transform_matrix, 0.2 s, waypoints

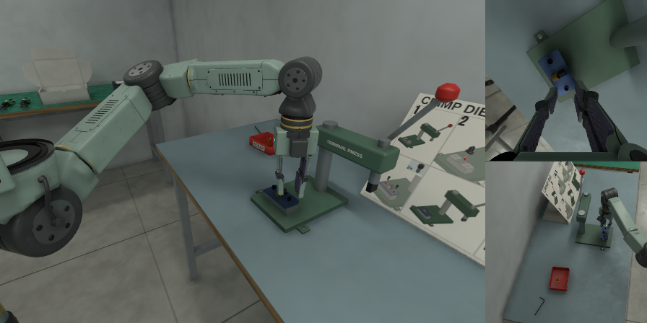R 654 -229 89, 0 0 -100, 67 -75 0, 30. Base. Camera 211 -467 416, 67 58 -47, 65 -76 -1
matrix: 0.746 0.666 0.001 0.654 0.666 -0.746 0.004 -0.229 0.003 -0.002 -1.000 0.089; gripper: 0.030
base: 0.000 0.000 0.000

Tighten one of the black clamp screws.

matrix: 0.747 0.664 0.001 0.654 0.664 -0.747 0.003 -0.228 0.002 -0.002 -1.000 0.089; gripper: 0.014
base: -0.001 0.000 0.000
